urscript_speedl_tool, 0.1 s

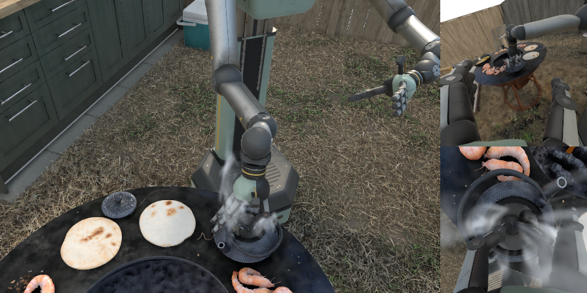R 101 779 579, -3 94 -34, -100 -6 -6, 0, tips 0 -11 145, 23 86 142, 0 6 146, -23 86 142. L 469 576 876, -83 13 -54, -46 39 80, 126, tips 0 76 145, 23 -74 147, 0 -74 147, -23 -74 147. Camera 850, 2 66 75, 100 -4 0

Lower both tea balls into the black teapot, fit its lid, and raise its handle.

speedl(in_tool([-0.001, 0.006, 0.037, 0.00, 0.00, 0.00]), a=5) # right
rq_move(255) # right
set_thumb([0.000, 0.000, 0.000]) # right
set_index([0.000, 0.000, 0.000]) # right
set_middle([0.000, 0.000, 0.000]) # right
set_ring([0.000, 0.000, 0.000]) # right
speedl(in_tool([0.000, 0.000, 0.000, 0.00, 0.00, 0.00]), a=5) # left
rq_move(0) # left
set_thumb([0.000, 0.000, 0.000]) # left
set_index([0.000, 0.000, 0.000]) # left
set_middle([0.000, 0.000, 0.000]) # left
set_ring([0.000, 0.000, 0.000]) # left
